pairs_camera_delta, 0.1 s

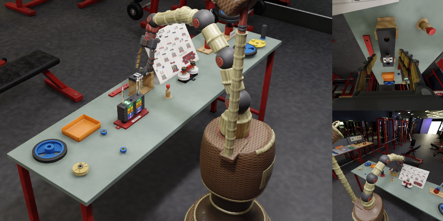R -137 -255 2653, -26 94 24, 80 34 -49, 73. Base. Camera 1463, 1 -82 -57

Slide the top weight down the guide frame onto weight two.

position x=-5 y=+17 z=+3 rotation rx=+0.0 ry=-0.2 rz=-0.1 grip=-14 | base forward=+0 left=+0 turn_left=+0.0
